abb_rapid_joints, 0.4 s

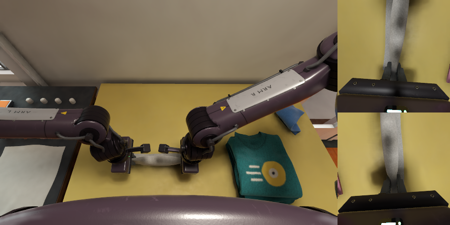R joints 96 22 -125 126 -55 -22 97, 312 -55 811, 13 10 -99, 99 -1 13, 15. L joints 79 51 -110 131 -63 -30 73, 314 138 811, 13 -11 -99, -99 0 -13, 13. Torso joints 718. Base. Head 0 56. Camera 127 0 1417, 55 0 -83, 0 -100 0
T_ROB_R: MoveAbsJ [95.7,21.8,-125.0,126.1,-54.5,-22.4,97.1], vmax, fine, tool0;
T_ROB_R: g_MoveTo 14.7;
T_ROB_L: MoveAbsJ [78.8,51.2,-109.8,131.3,-63.5,-29.6,72.9], vmax, fine, tool0;
T_ROB_L: g_MoveTo 12.9;
Set_torso [718.0];
Set_base [0.0,0.0,0.0];
Set_head [0.0,56.1];

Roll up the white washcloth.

T_ROB_R: MoveAbsJ [95.1,22.5,-124.3,125.4,-54.5,-18.1,96.2], vmax, fine, tool0;
T_ROB_R: g_MoveTo 9.1;
T_ROB_L: MoveAbsJ [78.7,50.6,-109.3,130.4,-65.1,-25.3,73.9], vmax, fine, tool0;
T_ROB_L: g_MoveTo 9.5;
Set_base [-0.1,0.0,0.0];
